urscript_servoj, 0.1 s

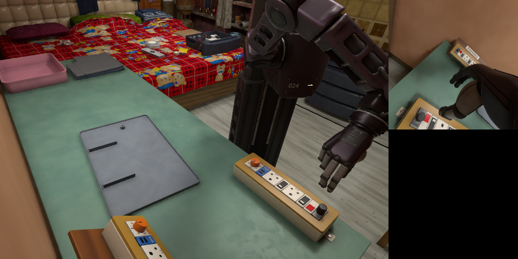R joints 131 13 -141 96 100 -76 128, 535 -137 192, 0 0 -100, 44 -90 0, 50, tips 12 8 105, 20 70 105, 5 70 105, -8 34 56, -18 33 50. Torso joints 582. Base. Camera 845 -505 568, -80 15 -58, 15 99 4
servoj([2.2852, 0.2330, -2.4537, 1.6669, 1.7387, -1.3317, 2.2295])
rq_move(98)
set_thumb([0.012, 0.008, 0.105])
set_index([0.020, 0.070, 0.105])
set_middle([0.005, 0.070, 0.105])
set_ring([-0.008, 0.034, 0.056])
set_little([-0.018, 0.033, 0.050])
set_torso([0.582])
set_base([0.000, 0.000, 0.0000])

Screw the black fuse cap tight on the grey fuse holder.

halt
